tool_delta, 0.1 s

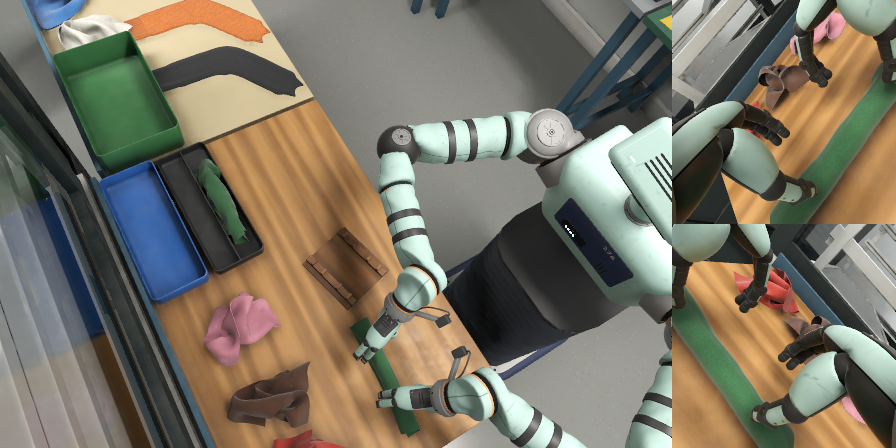R 171 1076 198, -1 99 -12, -76 -9 -65, 54, tips 13 6 105, 18 72 106, 3 73 105. L 216 1077 103, -10 99 7, 98 8 15, 54, tips 13 -6 104, 18 -73 106, 4 -73 105. Base. Camera 1938, 8 91 40, 100 -8 0

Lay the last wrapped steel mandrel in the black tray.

R500500500500500500501t500499500i500501500m500500500 L500499499500500500501t500500499i500500500m500500500 B500500500
